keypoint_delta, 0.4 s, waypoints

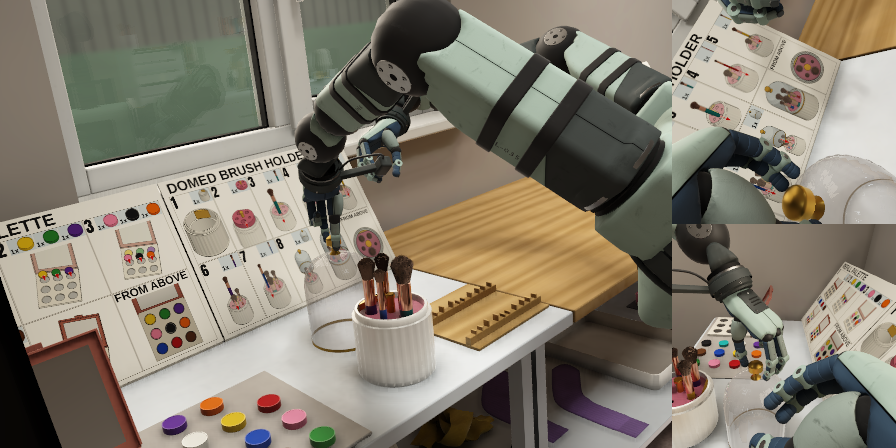R 61 231 1080, 19 71 -68, -96 -2 -29, 18, tips 13 24 104, 20 55 106, 5 55 105, -8 34 55. L -41 300 958, 0 100 -1, 18 -1 -98, 34, tips 13 -16 105, 20 -63 106, 5 -63 105, -9 -34 56. Base. Camera 469, -3 28 96, 99 12 0

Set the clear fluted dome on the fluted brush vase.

R500500500504500501496500498t500501500i500501500r500500500 L500503499499500507501499495t500496500i500505500m500503500r500500500 B500500500
